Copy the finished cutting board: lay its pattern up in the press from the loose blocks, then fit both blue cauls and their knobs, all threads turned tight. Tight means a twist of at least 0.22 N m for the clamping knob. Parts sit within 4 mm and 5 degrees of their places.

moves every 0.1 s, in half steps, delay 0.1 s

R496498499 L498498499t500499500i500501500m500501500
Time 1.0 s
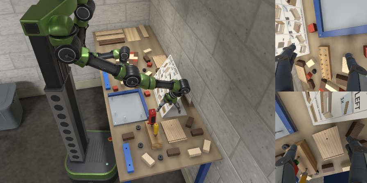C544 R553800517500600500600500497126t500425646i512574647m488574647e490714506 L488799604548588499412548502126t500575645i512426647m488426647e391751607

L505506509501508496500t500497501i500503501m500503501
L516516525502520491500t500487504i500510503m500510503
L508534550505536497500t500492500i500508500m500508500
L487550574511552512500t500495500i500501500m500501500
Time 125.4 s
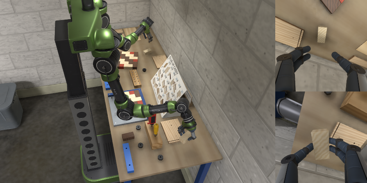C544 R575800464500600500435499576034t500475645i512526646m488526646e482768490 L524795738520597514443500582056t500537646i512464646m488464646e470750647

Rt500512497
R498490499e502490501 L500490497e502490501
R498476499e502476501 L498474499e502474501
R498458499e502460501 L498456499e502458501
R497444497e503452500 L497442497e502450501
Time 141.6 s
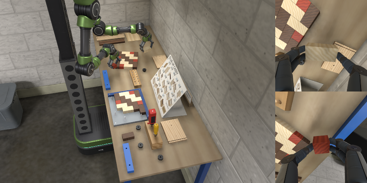C544 R451809653489599510431500427034t500475644i512526646m488526646e411738557 L521800706500600501586500551075t500547645i512454647m488454647e419743696

R592474392486546489500
R586466400486544492500
R570464416488536493500
R553470437489528494500
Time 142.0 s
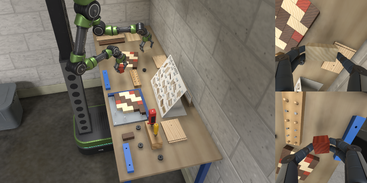C544 R468805634496600505414499450034t500475644i512526646m488526646e398736558 L521800706500600501586500551075t500547645i512454647m488454647e419743696

R530480463
R514490483
Rt500510497i500491497m500490497
Rt500508498i500493498m500492498
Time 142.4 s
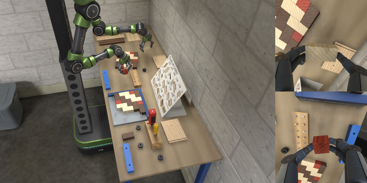C544 R475800625499600501408499461034t500475644i512526646m488526646e393736562 L521800706500600501586500551075t500547645i512454647m488454647e419743696

R497500500498500499500
Rt500509498i500492498
Rt500510497m500491497
hold
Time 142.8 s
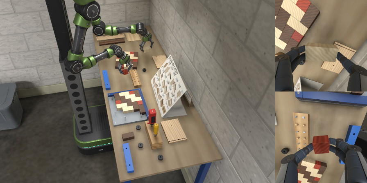C544 R475801625499600500408500461035t500474645i512526646m488526646e394736562 L521800706500600501586500551075t500547645i512454647m488454647e419743696

hold
Ri500491498m500491498 B499499500
B498494500
Rt500511497m500490498 B496487500
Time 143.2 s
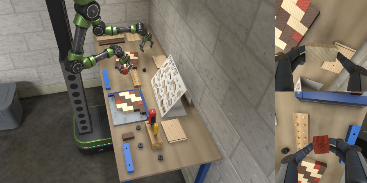C544 R475801625499600500408499461034t500474644i512526646m488526646e394736562 L521800706500600501586500551075t500547645i512454647m488454647e419743696

B493479500
R499500492 B491472500
B489466500
B486460500
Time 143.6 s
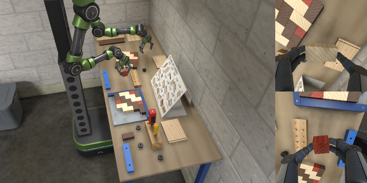C544 R474801617499600500408499461034t500475644i512526646m488526646e393736553 L520800698500600500586500551075t500547645i512454647m488454647e418743688

B484454500
B483449500
L497498497 B482445500
B480441500
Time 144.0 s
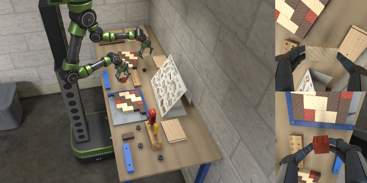C544 R472801597499600500408500461034t500475644i512526646m488526646e391736533 L518800678500600500586500551075t500547645i512454647m488454647e416743668

B479437500
B478435500
Rt500510498m500491498 B478433500
B477432500
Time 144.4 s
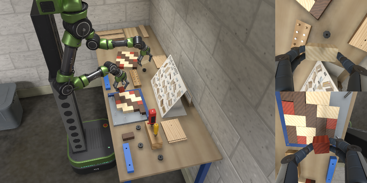C544 R469801569499600500408499461034t500475644i512526646m488526646e388736505 L515800650500600500586500551075t500547645i512454647m488454647e414743640

B477431500
B477432500
Rt500510497i500492498 B478433500
Rt500509498 B478435500
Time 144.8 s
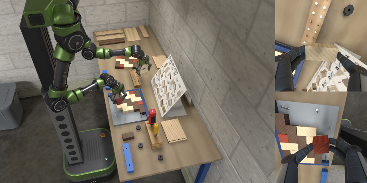C544 R466801537499600500408500461034t500474645i512526646m488526646e385736474 L512800619500600501586500551075t500547645i512454647m488454647e411743609

Rm500492498 B479437500
B480441500
B482445500
B483450500
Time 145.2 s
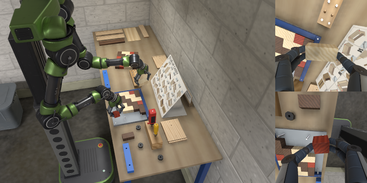C544 R464801509499600500408500461035t500474645i512526646m488526646e382736446 L509800590500600501586500551075t500547645i512454647m488454647e408743580

L499500504498500499500 B485455500
B487460500
Ri500493499 B489466500
B491473500
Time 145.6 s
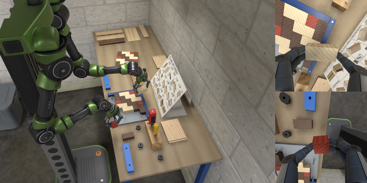C544 R462801488499600500408500461035t500474645i512526646m488526646e380736425 L508800569500600500586499551075t500547645i512454647m488454647e406743560

Rt500508498 B493480500
B495487500
Rm500493498
hold
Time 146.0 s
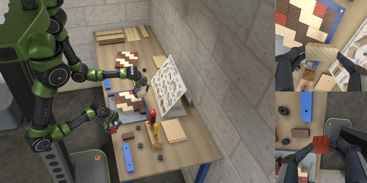C544 R461801478499600500408500461035t500474645i512526646m488526646e380736415 L507800559500600500586499551075t500547645i512454647m488454647e405743550

hold
hold
hold
hold
